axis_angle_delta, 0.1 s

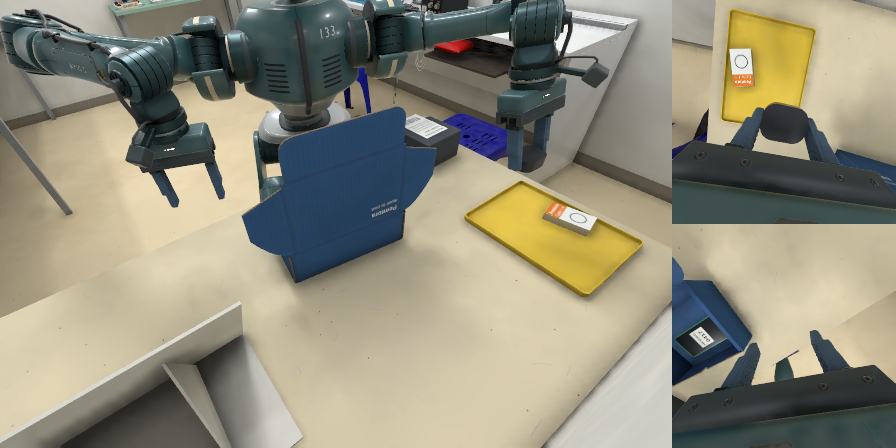R 436 -239 156, 0 2 -100, 0 -100 -2, 70. L 497 347 166, 24 10 -97, 37 -93 0, 55. Base. Camera 960 -62 518, -73 9 -68, 18 98 -7

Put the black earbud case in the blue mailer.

left position: -4.0 -4.7 0.6; rotation: -0.58 0.58 -0.58 0.9; gripper: 5.2
base: 0.0 0.0 0.0
